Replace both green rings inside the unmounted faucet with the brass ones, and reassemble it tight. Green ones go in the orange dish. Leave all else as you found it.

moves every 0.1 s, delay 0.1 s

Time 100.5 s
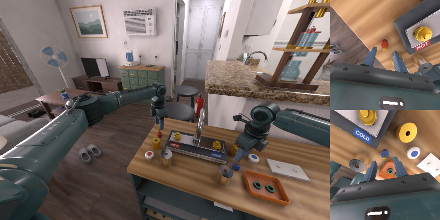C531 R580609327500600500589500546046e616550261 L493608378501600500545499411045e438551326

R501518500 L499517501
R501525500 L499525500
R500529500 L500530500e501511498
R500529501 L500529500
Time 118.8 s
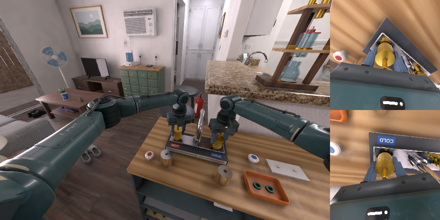C531 R565613350500600499400500499043e593552281 L518611365501600501599499515044e452553326

R501500500500558500500 L500500500500558500500
R500500500500562501500e501500500 L500500500500561500500
R500500500500562501500 L500500500500561500500
R500500500500561501500 L500500500500561500500e499496500
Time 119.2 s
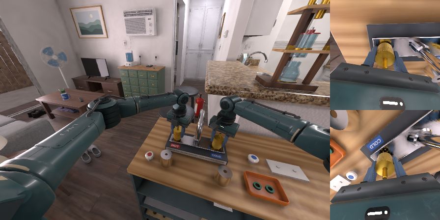C531 R565613350500600500431500573043e594553280 L518611365501600501578500438044e452553326

R500500500499562501500e500499500 L500500500500562500500
R500500500499562501500 L500500500500562500500
R500500500500562501500 L500500500500562500500
R500500500500561501500 L500500500500561500500
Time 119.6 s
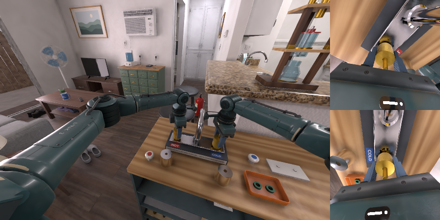C531 R565612349500600500512500599043e594552280 L518611365501600501502501400044e452551327

R500500500499561501500e500500500 L500500500500561500500e499499499
R500500501500561501500 L500500500500561500500
R500500501500562501500 L500500500500562500500
R500500501500562501500e500501500 L500500500500562500500e500499500
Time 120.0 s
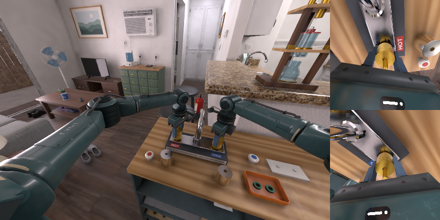C531 R565612349501600500584499555043e594553280 L518611365501600501424501434044e452552327

R500500501500561501500 L500500500500561500500
R500500501500561501500 L500500500500561500500
R500500501500562502500e501500500 L500500500500562500500e500499500
R501500501500560502500 L500500500500560500500
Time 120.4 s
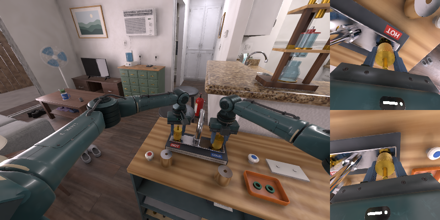C531 R565613349501600500596499470043e593554280 L518611365501600501401501516044e452552327

R501500501500542501500 L500500500500542500500
R501500501500518501500 L500500500500518500500
hold
hold
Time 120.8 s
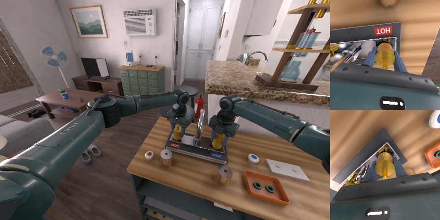C531 R565613349501600499571499429043e593553281 L518611365501600501420500560044e452552327

R500500500500500500500
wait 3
R500500500500499500515 L500500500500500500514
hold
R500500500500500500500
hold
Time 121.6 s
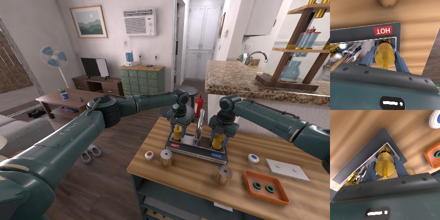C531 R565613349501600499571499430053e593553281 L518611365501600501420500560056e452552327

R500500500500495501500 L500500500500495500500
R500500500500474501500 L500500500500474500500
R500500501501452501500 L500500500500452500500
R500500501501441500500 L500500500500441500500e500500500
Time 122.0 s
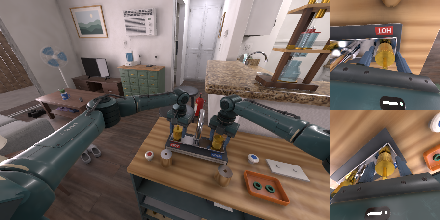C531 R565612349500600499580500440058e594554280 L518611365501600501412500548058e452552327

R500500500501439500500 L500500500500439500500
R500500500500438500500e499496501 L500499500500438500500
R500500500500439500500 L500500500500438500500
R500500500501439500500 L500500500500438500500e502499501
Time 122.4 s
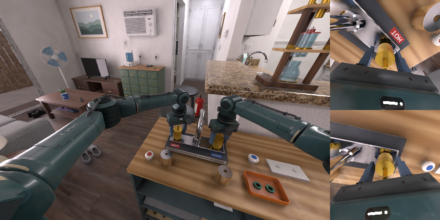C531 R565613350499600500598501522058e594554280 L518611365501600501406501465058e452553327

R500500500501439500500 L500500500499439500500
R500500500501439499500 L500499500500439500500
R500500500501438499500e499497501 L500501500500439500500e501500501
R500500499500438499500 L500501500500439500500
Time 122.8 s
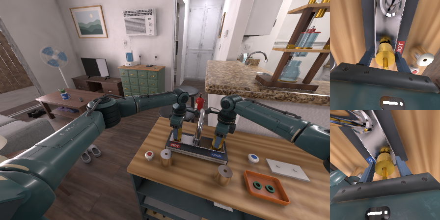C531 R565612350500600500546500589058e594553280 L518611365501600500467501406058e452553327

R500500500500438500500 L500500500500439500500
R500500500501439500500 L500500499499439500500e500501500
R500500500501439500500 L500500500499438500500
R500500500501439500500e500496501 L500499500500438500500
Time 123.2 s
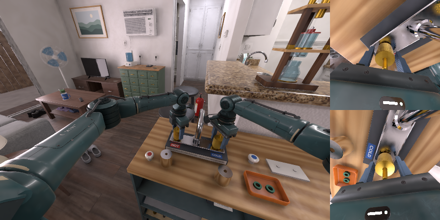C531 R565613349500600500461500592058e594553280 L518611365501600500551500414058e452553326

R500500500500439500500 L500500500500439501500
R500499501501439500500 L500500500500439500500e502498501
R500500500501444500460 L501500500500444500460
R500501500500465500460 L500500500500466500460
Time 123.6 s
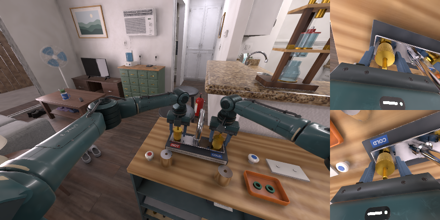C531 R565613350500600500404500529058e594552280 L518611365501600500599499485058e452554326

R500501500500487500460 L500501500500487500460
R500500500500498500460 L500500500500498500460
R500500500500500500490 L500500500500500500460
R500500500500500500490 L500500500500501500490
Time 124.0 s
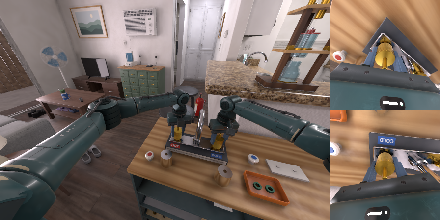C531 R565613349500600500400500498044e594553280 L518612365501600500599499516043e453554326

R500500500500506500490 L500500500500506500490
R500500500500527500500 L500500500500527500490
R500500500500549500500 L500500500500548500500
R500500500500559500500e501499500 L500500500500559500500e500498500
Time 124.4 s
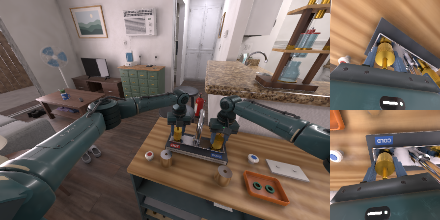C531 R565613350500600500403500523044e594553280 L518612365501600500600499491043e452554326

R500500500499561500500 L501500500500561499500
R500500500499561501500 L501500500500561499500
R500500500499562501500e500500500 L501500500500562499500e499499500
R500500500499561501500 L501500500500562499500
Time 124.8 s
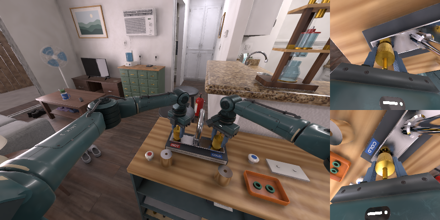C531 R565613349500600500454500589044e594553280 L518611365501600501558500418043e452553326

R500500500499561501500 L501500500500562499500
R500500500499562501500 L501500500499561500500e500499499
R500500500499562501500 L501500500499561500500
R500500500499561501500e500498500 L501500500499561499500
